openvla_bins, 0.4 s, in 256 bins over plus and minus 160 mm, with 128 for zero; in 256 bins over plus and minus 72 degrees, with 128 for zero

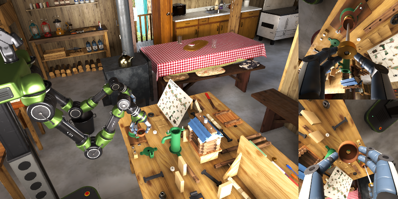R -49 187 1244, 8 77 63, -99 -2 15, 47, tips 0 -32 146, 12 33 147, -12 30 146. L -129 49 1607, 37 87 33, 53 -49 69, 32, tips 0 23 145, 12 -31 146, -12 -22 146. Base. Camera 1190, -7 -84 -54

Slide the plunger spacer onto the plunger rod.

128 128 128 128 128 128 88 128 128 128 128 128 128 128 128 128 131 166 152 128 128 128 35 128 128 128 128 128 128 128 128 128 128 128 128
